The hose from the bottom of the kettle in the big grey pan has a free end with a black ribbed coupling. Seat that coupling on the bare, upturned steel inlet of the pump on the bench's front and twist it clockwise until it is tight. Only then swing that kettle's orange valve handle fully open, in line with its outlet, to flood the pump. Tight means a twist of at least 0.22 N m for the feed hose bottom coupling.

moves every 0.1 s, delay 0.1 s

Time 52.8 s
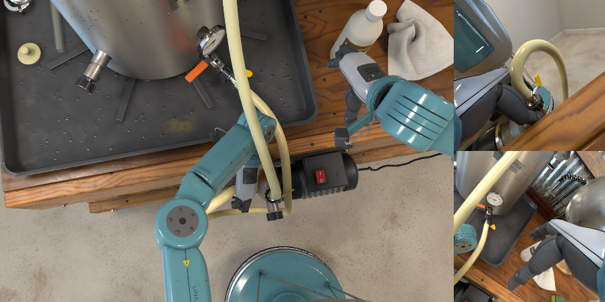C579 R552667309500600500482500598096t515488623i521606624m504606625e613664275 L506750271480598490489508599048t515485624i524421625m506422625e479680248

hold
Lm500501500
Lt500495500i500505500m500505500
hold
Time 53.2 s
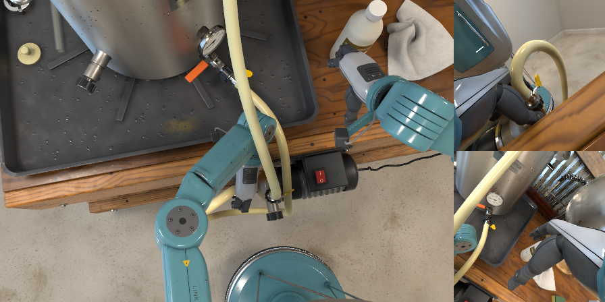C579 R552667309500600500482500598096t515488623i521606624m504606625e613664275 L506750271480598490489508599047t515485624i524422625m506422625e479680248

Li500505500m500505500
Lt500496500i500505500m500505500
Lt500496500i500505500m500505500
Li500505500m500505500
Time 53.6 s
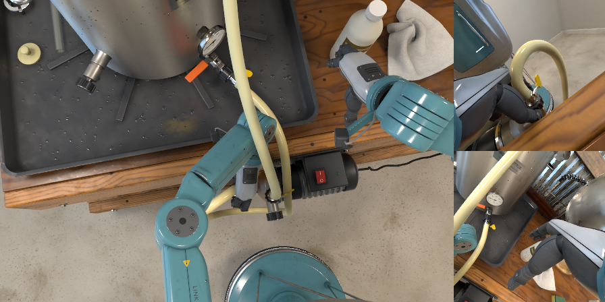C579 R552667309500600500482500598096t515488623i521606624m504606625e613664275 L506750271480598490489508599036t515480624i524428625m506429625e479680248

Lt500499500i500501500m500501500
Lt501487497i499506498m500506497
Lt502475493i499511497m500511495
Lt503469490i498515496m500514494
L500500500500497500500
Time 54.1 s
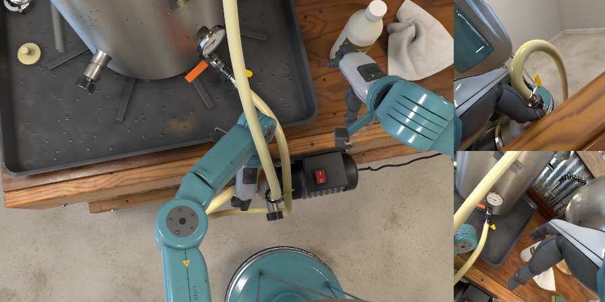C579 R552667309500600500482500598096t515488623i521606624m504606625e613664275 L506750271480598490489508599032t515477624i524430625m506431625e479680248

L500500500500493500500t503470490i498516496m500515495
L500500500500488500500
L500500500500484501500
L500500501500482501500m499514495
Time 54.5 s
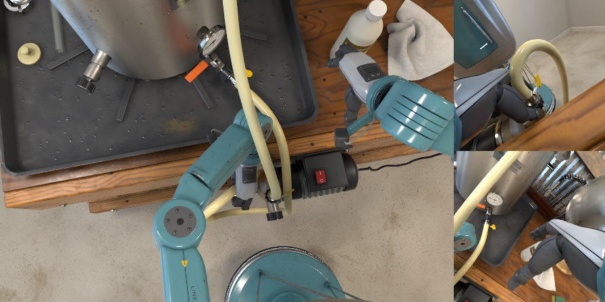C579 R552667309500600500482500598096t515488623i521606624m504606625e613664275 L506750271481597487476508597031t515477624i524430625m507431625e477681247

L499500501500481501500
L499499500499481501500
L500499500499481501500e486499497
L500500500500481501500
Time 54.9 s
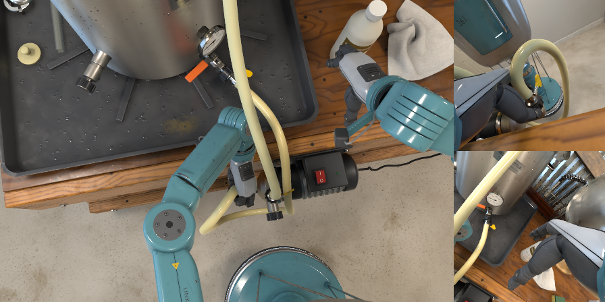C579 R552667309500600500482500598096t515488623i521606624m504606625e613664275 L506750271484597481450508586031t514477624i524431625m506432625e472682246

L499500500500480501500
L499499500500480500500
L499499500499481500500
L499500500499481500500
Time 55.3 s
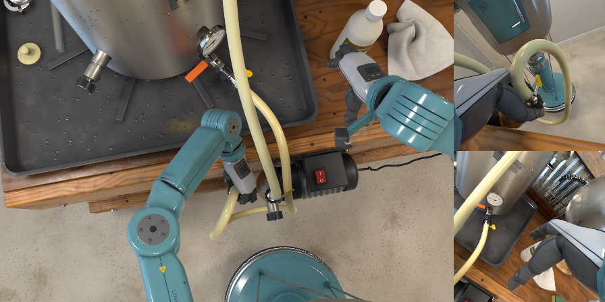C579 R552667309500600500482500598096t515488623i521606624m504606625e613664275 L505750271489597477428508569031t514477624i524431625m506432625e465682243

L499499500500481500500t506469490
L499499500500481500500e479498489
L499499500500481500500
L499499500500480500500
